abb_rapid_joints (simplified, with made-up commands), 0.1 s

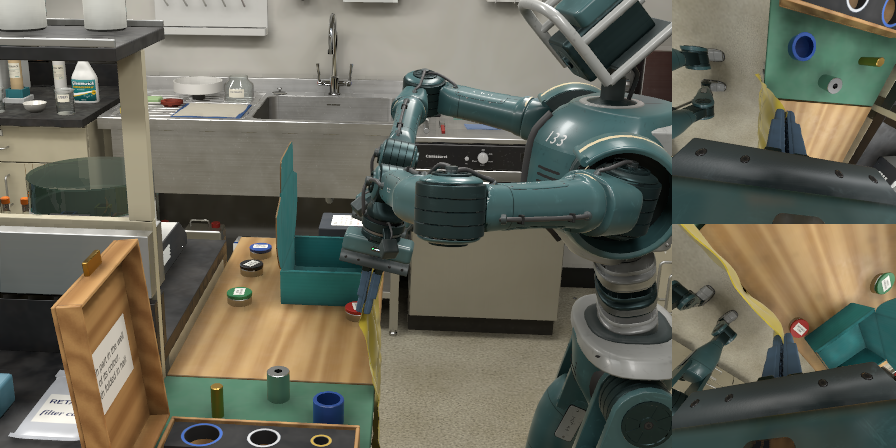R joints 99 26 -104 113 82 -85 19, 413 -85 163, 18 -14 -97, 91 -36 22, 2. L joints 100 40 -105 119 81 -78 -13, 418 134 165, 19 3 -98, 98 -6 19, 2. Torso joints 473. Base. Camera 339 1445 760, 9 -94 -33, -100 -10 1
T_ROB_R: MoveAbsJ [98.7,26.2,-103.5,113.4,82.3,-85.4,19.3], v10, fine, tool0;
T_ROB_R: g_MoveTo 1.9;
T_ROB_L: MoveAbsJ [100.0,39.7,-104.9,119.1,81.3,-78.3,-12.7], v10, fine, tool0;
T_ROB_L: g_MoveTo 1.9;
Set_torso [472.7];
Set_base [0.0,0.0,0.0];

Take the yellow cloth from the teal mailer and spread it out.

T_ROB_R: MoveAbsJ [95.9,24.9,-105.6,104.7,80.2,-81.8,13.2], v400, fine, tool0;
T_ROB_R: g_MoveTo 0.0;
T_ROB_L: MoveAbsJ [97.2,36.4,-107.0,110.0,80.0,-74.5,-17.8], v400, fine, tool0;
T_ROB_L: g_MoveTo 0.0;
Set_torso [473.7];
Set_base [0.1,-0.1,0.0];
